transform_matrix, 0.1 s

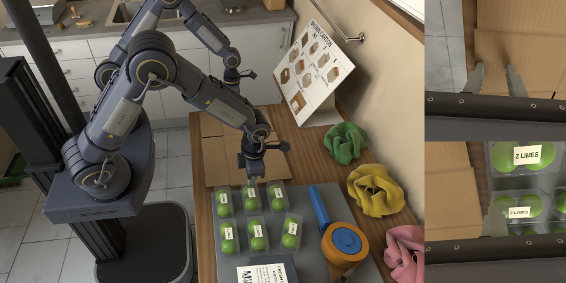R 494 -190 933, 0 -3 -100, -2 -100 3, 0. L 498 224 884, 0 -19 -98, -2 -98 19, 36. Base. Camera 351 -725 1657, 4 71 -71, 99 -10 -5
right matrix: 1.000 -0.015 0.003 0.494 -0.015 -1.000 -0.027 -0.190 0.004 0.027 -1.000 0.933; gripper: 0.000
left matrix: 1.000 -0.015 0.003 0.498 -0.015 -0.982 -0.186 0.224 0.006 0.186 -0.983 0.884; gripper: 0.036
base: 0.000 0.000 0.000

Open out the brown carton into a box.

right matrix: 1.000 -0.015 -0.004 0.497 -0.015 -1.000 -0.019 -0.190 -0.004 0.019 -1.000 0.931; gripper: 0.005
left matrix: 1.000 -0.016 0.001 0.502 -0.015 -0.982 -0.186 0.214 0.004 0.186 -0.983 0.882
base: 0.000 0.000 0.002
